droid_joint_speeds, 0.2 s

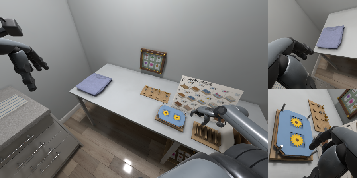R joints -46 50 27 109 79 -47 -32, 301 -573 148, -1 -1 -100, 99 15 -1, 42, tips 17 7 123, 27 86 125, 6 44 75, -13 40 66. L joints 67 74 -29 132 78 -101 67, 497 163 578, 0 0 -100, -100 0 0, 96, tips 17 13 122, 29 -106 123, 6 -107 125, -18 -107 121. Torso joints 814. Base. Head -22 43. Camera 127 -31 774, 67 -27 -69, -37 -93 0

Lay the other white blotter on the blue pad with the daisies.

[0.02, 0.01, -0.01, -0.04, 0.02, -0.01, -0.03, 0.56, 0.000, 0.000, 0.000, 0.000, 0.000, 0.000, 0.000, 0.000, 0.000, 0.000, 0.000, 0.000, 0.03, -0.03, -0.03, -0.01, -0.02, -0.02, 0.02, 0.00, 0.000, 0.000, 0.000, 0.000, 0.000, 0.000, 0.000, 0.000, 0.000, 0.000, 0.000, 0.000, 0.000, -0.279, -0.009, 0.35, 0.00, 0.00]
